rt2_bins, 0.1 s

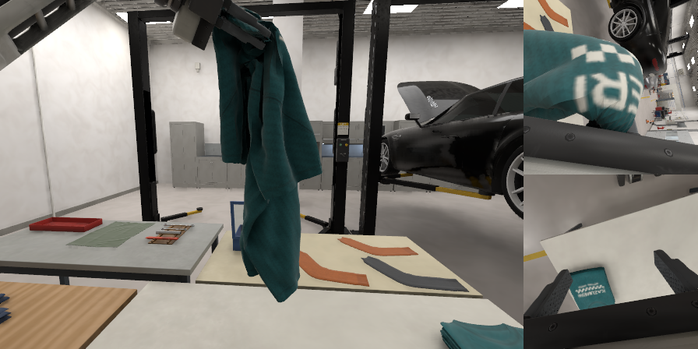R 270 -340 1368, 0 0 -100, 0 100 0, 110. L 533 73 1583, 60 -74 -30, -30 -55 78, 8. Base. Head 8 8. Camera 132 13 1416, 98 14 -14, 14 -99 0

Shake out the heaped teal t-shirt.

0 128 128 128 128 128 128 0 128 128 128 128 128 128 242 128 128 128 128 128
